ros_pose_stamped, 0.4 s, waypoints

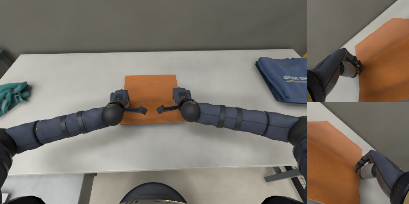R 542 -105 835, 29 2 -96, 96 5 29, 0, tips 13 44 122, 16 59 125, 4 60 126, -13 53 122, -27 55 109. L 530 129 837, 29 1 -96, -95 -5 -29, 0, tips 17 -38 124, 23 -54 127, 2 -50 125, -12 -47 122, -28 -48 109. Base. Head 0 54. Camera 123 0 1408, 59 0 -81, 0 -100 0
right_pose: {position: {x: 0.5424, y: -0.1055, z: 0.8347}, orientation: {x: 0.681, y: 0.718, z: 0.106, w: 0.100}}
right_gripper: {position: 0.0002}
right_thumb: {thumb_x: 0.0130, thumb_y: 0.0443, thumb_z: 0.1223}
right_index: {index_x: 0.0162, index_y: 0.0593, index_z: 0.1249}
right_middle: {middle_x: 0.0037, middle_y: 0.0596, middle_z: 0.1255}
right_ring: {ring_x: -0.0127, ring_y: 0.0534, ring_z: 0.1221}
right_little: {little_x: -0.0273, little_y: 0.0549, little_z: 0.1093}
left_pose: {position: {x: 0.5301, y: 0.1292, z: 0.8371}, orientation: {x: -0.718, y: 0.680, z: -0.103, w: 0.107}}
left_gripper: {position: 0.0000}
left_thumb: {thumb_x: 0.0169, thumb_y: -0.0385, thumb_z: 0.1244}
left_index: {index_x: 0.0225, index_y: -0.0536, index_z: 0.1266}
left_middle: {middle_x: 0.0025, middle_y: -0.0500, middle_z: 0.1252}
left_ring: {ring_x: -0.0120, ring_y: -0.0468, ring_z: 0.1218}
left_little: {little_x: -0.0280, little_y: -0.0484, little_z: 0.1091}
base: {forward: 0.0000, left: 0.0000, turn_left: 0.000}
head: {pan: 0.000, tilt: 0.942}

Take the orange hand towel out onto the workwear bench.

right_pose: {position: {x: 0.5385, y: -0.1052, z: 0.8299}, orientation: {x: 0.672, y: 0.714, z: 0.142, w: 0.131}}
right_gripper: {position: 0.0000}
right_thumb: {thumb_x: 0.0201, thumb_y: 0.0749, thumb_z: 0.1045}
right_index: {index_x: 0.0197, index_y: 0.0381, index_z: 0.1161}
right_middle: {middle_x: 0.0050, middle_y: 0.0485, middle_z: 0.1204}
right_ring: {ring_x: -0.0127, ring_y: 0.0533, ring_z: 0.1220}
right_little: {little_x: -0.0272, little_y: 0.0549, little_z: 0.1093}
left_pose: {position: {x: 0.5256, y: 0.1302, z: 0.8307}, orientation: {x: -0.712, y: 0.676, z: -0.132, w: 0.140}}
left_thumb: {thumb_x: 0.0199, thumb_y: -0.0772, thumb_z: 0.1030}
left_index: {index_x: 0.0183, index_y: -0.0275, index_z: 0.1141}
left_middle: {middle_x: 0.0048, middle_y: -0.0395, middle_z: 0.1194}
left_ring: {ring_x: -0.0121, ring_y: -0.0467, ring_z: 0.1219}
left_little: {little_x: -0.0279, little_y: -0.0484, little_z: 0.1091}
head: {pan: 0.000, tilt: 0.940}
